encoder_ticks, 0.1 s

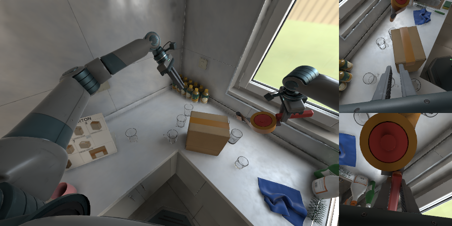R joints 82 55 -80 100 60 -102 -48, 658 -463 358, 18 -41 -90, 98 2 18, 22. L joints 82 30 -70 76 106 -79 -47, 718 71 433, -1 -59 -81, -100 2 0, 19. Torso joints 893. Base. Head 12 46. Camera 137 15 819, 68 14 -72, 21 -98 0
2977,2669,1136,3183,2735,883,1501,22,2985,2389,1257,2913,3249,1146,1516,19,893,0,0,2048,2183,2571

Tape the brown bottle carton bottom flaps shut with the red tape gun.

2880,2697,1179,3078,2795,967,1648,0,2985,2389,1257,2913,3249,1146,1516,19,893,0,0,2048,2183,2571
